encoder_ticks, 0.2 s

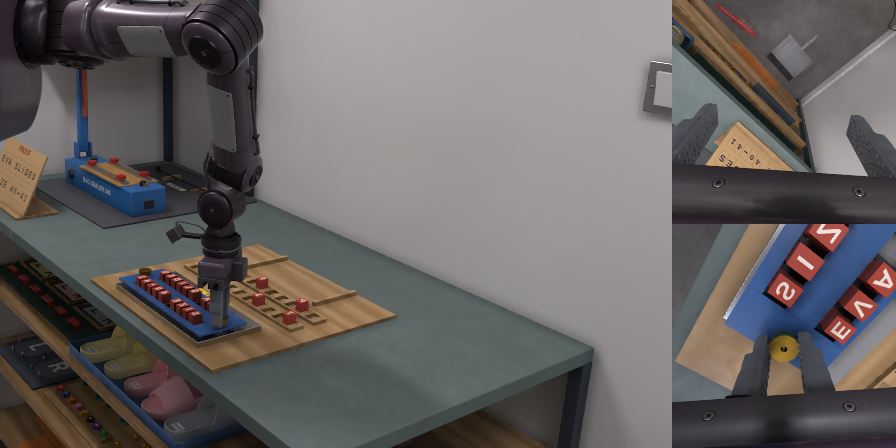R joints 73 120 -133 121 -33 -17 171, 107 -451 49, 0 1 -100, 100 -6 0, 23. L joints -28 130 31 111 -72 30 136, 442 319 364, 0 0 -100, 0 100 0, 110. Torso joints 885. Base. Camera -1256 -801 683, 95 10 -31, 13 -99 5
2876,3410,537,3421,1668,1855,3996,23,1725,3530,2395,3312,1230,2393,3600,110,885,0,0,2048

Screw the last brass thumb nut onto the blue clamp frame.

2876,3409,536,3420,1668,1855,3996,37,1725,3530,2396,3312,1230,2393,3600,110,885,0,0,2048
